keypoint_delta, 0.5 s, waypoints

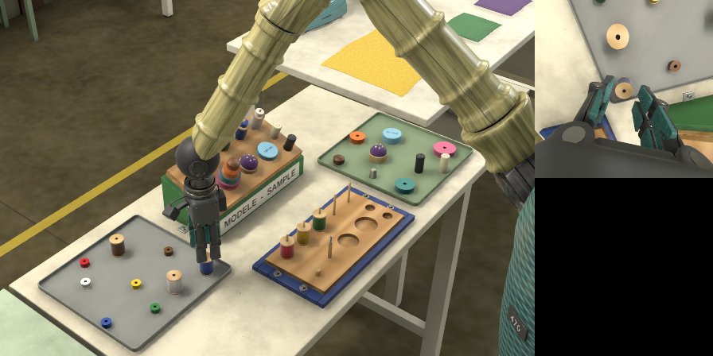R -135 1125 1268, 1 100 0, -32 0 95, 41. Base. Camera 1204, 0 60 80, 100 0 0

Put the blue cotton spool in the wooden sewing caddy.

R501537501498501499498501499 B500500500
